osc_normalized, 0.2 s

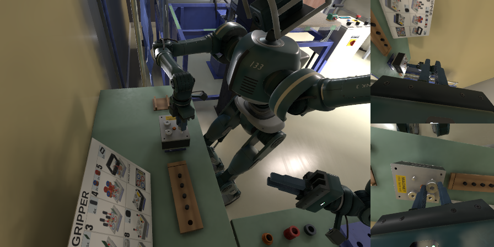R 395 32 155, -1 1 -100, -12 99 1, 28. L 314 408 301, 74 -67 0, -1 -1 100, 13. Base. Camera 620 505 728, -31 -61 -73, -91 41 4

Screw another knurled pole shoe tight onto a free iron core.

[-0.003, 0.009, -0.034, -0.006, -0.006, -0.002, 1.00, 0.000, 0.000, 0.000, 0.000, 0.000, 0.000, 0.77, 0.000, 0.000, 0.000]
